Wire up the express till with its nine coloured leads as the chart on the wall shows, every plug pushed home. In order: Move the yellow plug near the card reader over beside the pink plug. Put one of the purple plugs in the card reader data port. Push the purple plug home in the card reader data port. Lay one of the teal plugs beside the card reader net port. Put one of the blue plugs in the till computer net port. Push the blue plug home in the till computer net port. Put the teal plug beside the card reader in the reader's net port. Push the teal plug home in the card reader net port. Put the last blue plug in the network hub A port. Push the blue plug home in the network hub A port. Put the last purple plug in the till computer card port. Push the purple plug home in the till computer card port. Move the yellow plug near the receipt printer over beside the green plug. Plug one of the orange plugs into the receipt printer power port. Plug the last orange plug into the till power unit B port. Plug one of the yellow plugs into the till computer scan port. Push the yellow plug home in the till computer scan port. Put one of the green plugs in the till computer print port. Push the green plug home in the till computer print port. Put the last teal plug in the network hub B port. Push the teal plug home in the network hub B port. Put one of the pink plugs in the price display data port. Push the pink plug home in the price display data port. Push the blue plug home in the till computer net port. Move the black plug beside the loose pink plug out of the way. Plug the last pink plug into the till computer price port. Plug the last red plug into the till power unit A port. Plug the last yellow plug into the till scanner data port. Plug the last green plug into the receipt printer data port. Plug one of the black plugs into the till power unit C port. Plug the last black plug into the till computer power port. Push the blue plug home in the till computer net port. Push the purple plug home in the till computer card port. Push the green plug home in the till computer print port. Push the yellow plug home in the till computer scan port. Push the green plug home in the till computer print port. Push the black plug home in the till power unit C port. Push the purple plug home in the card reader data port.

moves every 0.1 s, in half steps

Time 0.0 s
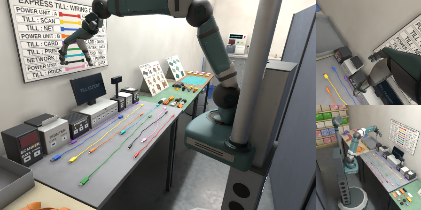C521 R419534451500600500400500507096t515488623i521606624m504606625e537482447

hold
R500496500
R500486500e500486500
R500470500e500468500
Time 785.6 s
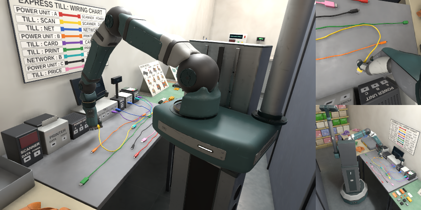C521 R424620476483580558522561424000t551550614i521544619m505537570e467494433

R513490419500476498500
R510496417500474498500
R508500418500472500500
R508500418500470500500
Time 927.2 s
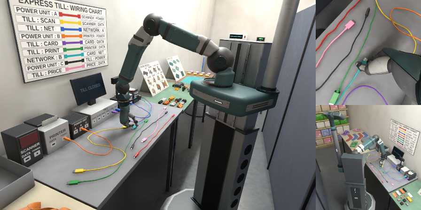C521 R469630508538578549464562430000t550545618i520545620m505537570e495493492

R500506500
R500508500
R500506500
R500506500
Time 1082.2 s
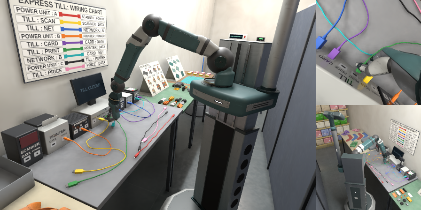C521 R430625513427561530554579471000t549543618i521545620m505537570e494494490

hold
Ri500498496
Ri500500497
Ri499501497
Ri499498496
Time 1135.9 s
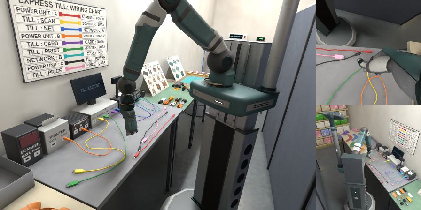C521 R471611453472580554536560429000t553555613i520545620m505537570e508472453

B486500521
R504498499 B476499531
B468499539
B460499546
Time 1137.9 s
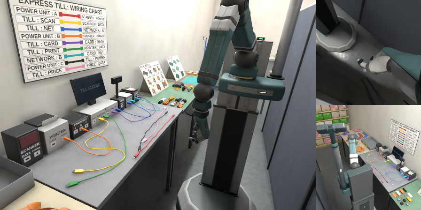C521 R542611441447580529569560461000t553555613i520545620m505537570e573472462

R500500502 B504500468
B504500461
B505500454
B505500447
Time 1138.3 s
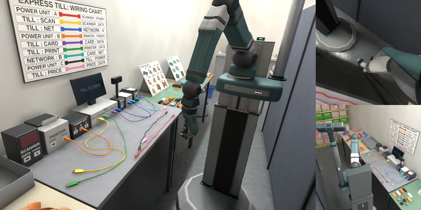C521 R531611451452580536563560452000t553555613i520545620m505537570e565472466

R498500500 B506500442
B507500437
B507500432
B507500428
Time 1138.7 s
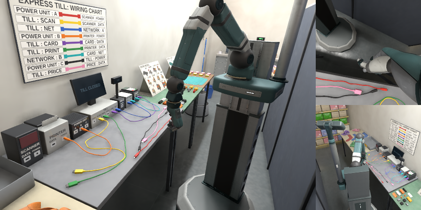C521 R517611467460580545553560440000t553555613i520545620m505537570e554472475

R500500502 B508500424
B509500421
B509500418
B509500416
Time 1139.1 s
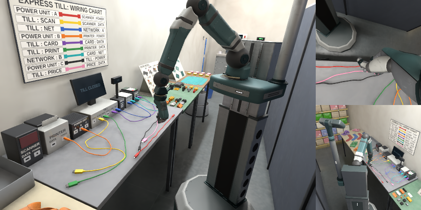C521 R506611488470580552540560431000t553555613i520545620m505537570e542472490

B509500415
B509500415
B509500415
B509500415
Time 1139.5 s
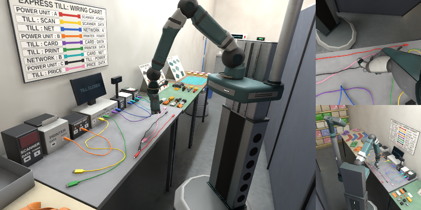C521 R498611518486580559518560422000t553555613i520545620m505537570e534472507

B509499416
B508499418
B508499421
B508500425
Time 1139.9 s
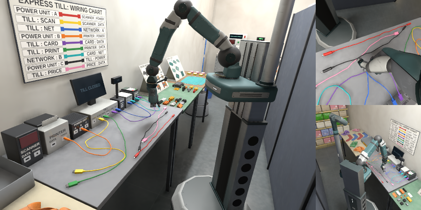C521 R499611545500580560499560420000t553555613i520545620m505537570e531472526

B508500429
B507500433
B507500438
B506500443
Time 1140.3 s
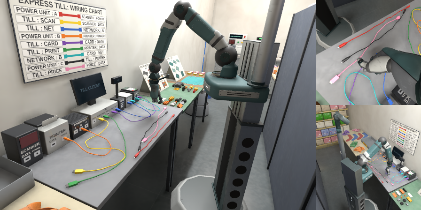C521 R503611566512580559484560422000t553555613i520545620m505537570e532472542

B506500450
B505500456
R500500498 B504500463
B503500469
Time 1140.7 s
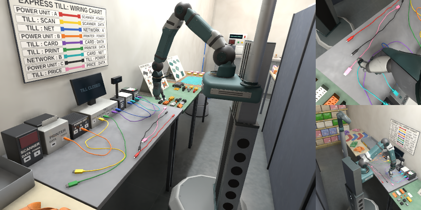C521 R509611579519580557474560425000t553555613i520545620m505537570e534472552

B503500477
B502500484
R498500499 B501500491
hold
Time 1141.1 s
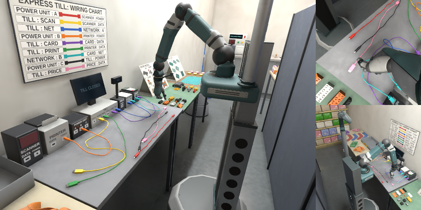C521 R511611583522580556471560426000t553555613i520545620m505537570e535472556

hold
hold
R500518502 B500500500
R500534502
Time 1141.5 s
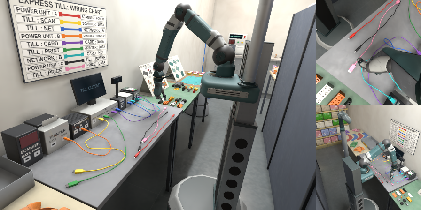C521 R511612583522580556471560426000t553555613i520545620m505537570e534473556

R500540502
R499536502
R499520502
R500506500
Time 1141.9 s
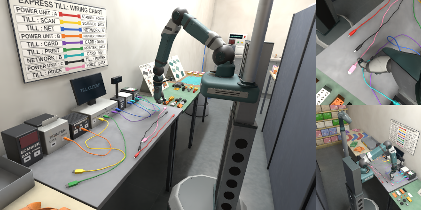C521 R510620583522580556471560426000t553555613i520545620m505537570e531478559

hold
hold
Rt493503500
Rt500498501
hold
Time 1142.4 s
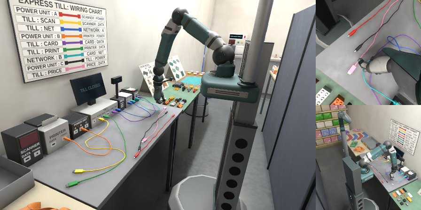C521 R510620583522580556471560426000t550557613i520545620m505537570e531478559

hold
Rt502498500
hold
hold
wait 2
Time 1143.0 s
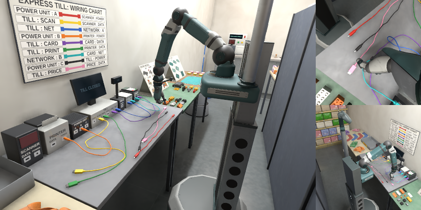C521 R510620583522580556471560426000t554553613i520545620m505537570e531478559

R509516512500498498500
R516532525
R520540530
R519540528
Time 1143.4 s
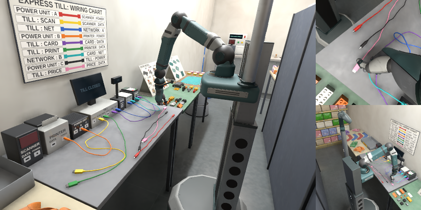C521 R514626588522580556472560425000t554553613i520545620m505537570e531483563

R515538519
R507532511
R504524501
R506516499
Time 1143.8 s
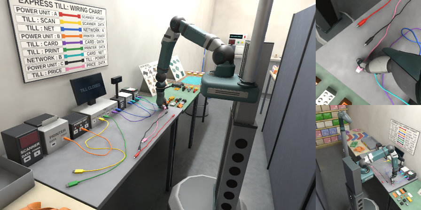C521 R516633590522580556472560425000t554553613i520545620m505537570e530489567

R504508499
hold
Rt499500499
Rt499498499
Rt500496501i500501500
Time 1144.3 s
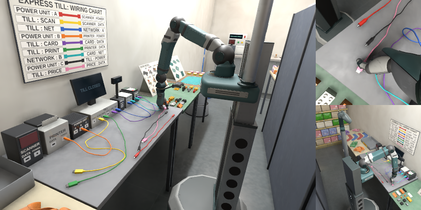C521 R516633590522580556472560425000t553552612i520545620m505537570e529489568

R500502500t500495502
Rt500496501
Rt500502499
Rt500504499
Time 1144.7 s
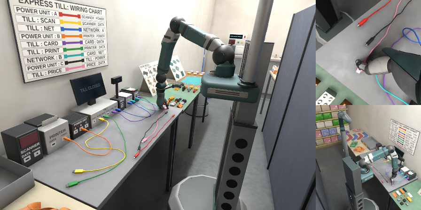C521 R516633590522580556472560425000t554548614i520545619m505537570e529490568

Rt500506498i501502501
Ri501502502
Rt492502502
R500502500t492500503
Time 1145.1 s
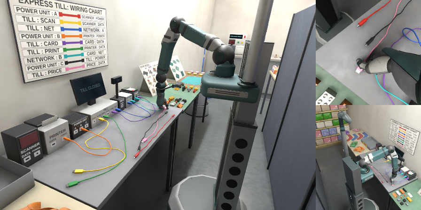C521 R516633590522580556472560425000t553551613i521545620m505537570e529490568

Rt492498503
Rt494497503
Rt496496503i500503500
Rt497496502
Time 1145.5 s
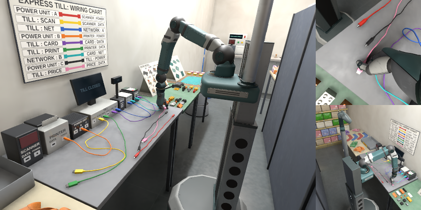C521 R516633590522580556472560425000t551549615i521545619m505537570e529490567

Rt497496502
hold
hold
hold
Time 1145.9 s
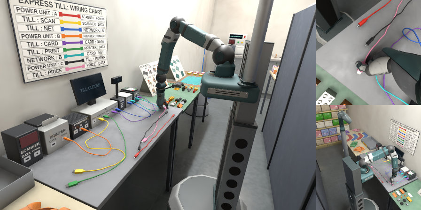C521 R516633590522580556472560425000t550546616i521545619m505537570e529490568

R500492500
R500482500
R500480494500502500500
R502484483500506498500i500497500
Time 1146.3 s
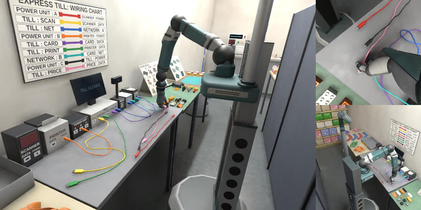C521 R516630589522580556471560425000t550545616i521547620m505537570e530487567

R502490468497512497500
R502496458497516495500i499497500
R505500453497518495500i499497499
R504500451497520495500
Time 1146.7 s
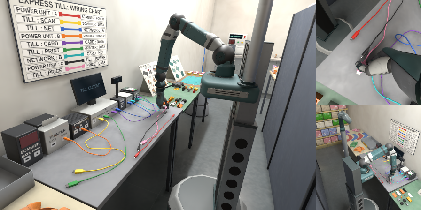C521 R517629580532580551464560428000t550545616i520544620m505537570e528485562

R504500451498520492500t497502500i500500499
R505502453498518492500
R504506468499512496500
R504508483500508498500
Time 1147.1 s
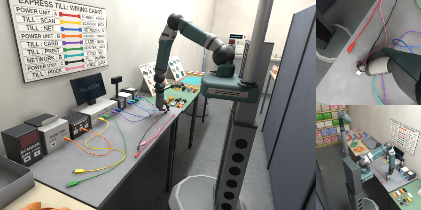C521 R518630571540579546459561432000t549546616i520544619m505537570e525486558

R502506493
hold
hold
hold
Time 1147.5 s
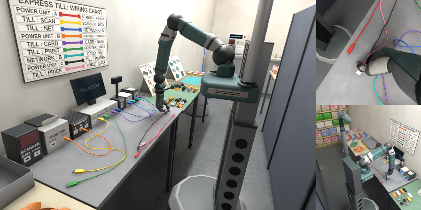C521 R518631570541579545458561432000t549546616i520544619m505537570e525486558

R500500498500494500500i500502501
R500500498498490500500i500503502
R500502498500492500500
R500504498500494500500
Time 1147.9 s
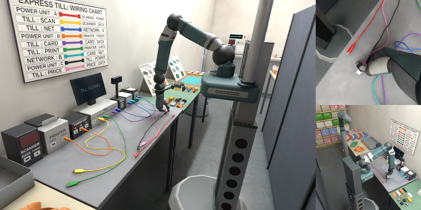C521 R518631570539579547462560430000t549546616i520545620m505537570e524486557

R500508498
R500508500i500502500
R500510500
R502510501
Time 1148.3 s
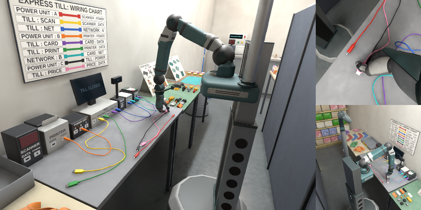C521 R518632570538579548463560429000t550545616i520542617m505537570e524487557

R502508501
hold
Ri500506503
hold
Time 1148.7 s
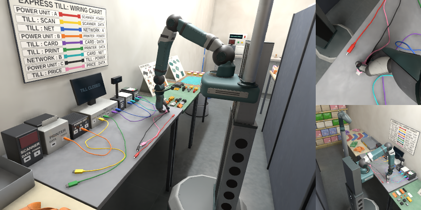C521 R518632570538579548463560429000t550545616i520541617m505537570e524488557

Rt497502500i500504502
hold
hold
R502500500
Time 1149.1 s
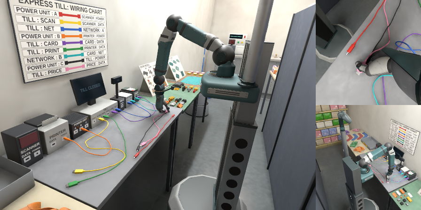C521 R518632570538579548463560429000t551545616i520541616m505537570e524488557

R500494500
R499492502
R497494503i500501501
R494498501i500499499
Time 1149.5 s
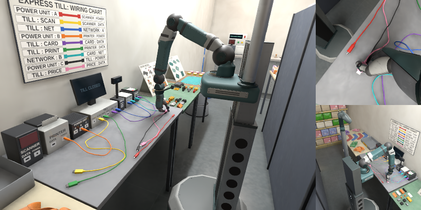C521 R518631570538579548463560429000t550546616i520545619m505537570e524487557

R494500501i500498499
R496502501
R498506500
R500506500
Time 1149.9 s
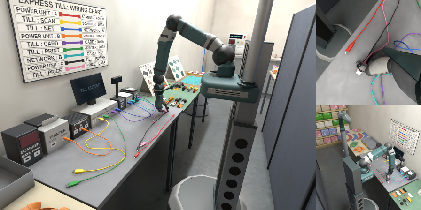C521 R517631570538579548463560429000t550546616i520543618m505537570e524487557

R500506500
R500508502
R500510502
hold
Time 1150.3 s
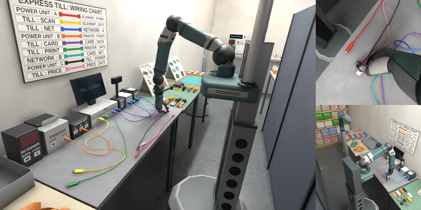C521 R517632570538579547463560429000t551545616i520542617m505537570e523488557

hold
hold
R500498500
R500492500
R502488500
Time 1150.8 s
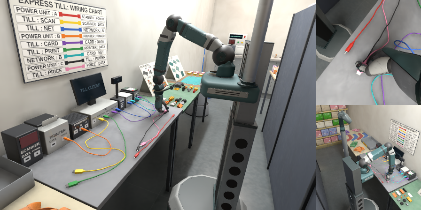C521 R517632570538579548463560429000t550545616i520544618m505537570e524488557

R502486500i500499499
R500486500i500498499
R498486500
R500492500
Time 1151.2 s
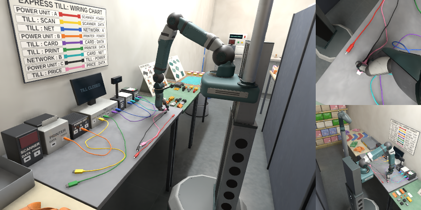C521 R517629570538579548463560430000t550545616i520543618m505537570e525485556

hold
hold
hold
Rt496501501
hold
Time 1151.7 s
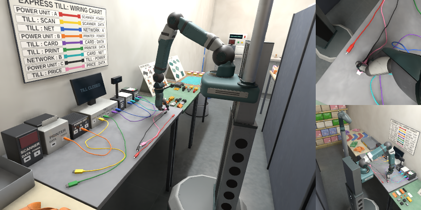C521 R517629570538579548463560429000t550545616i520543618m505537570e525485556

hold
Rt496502500
hold
hold
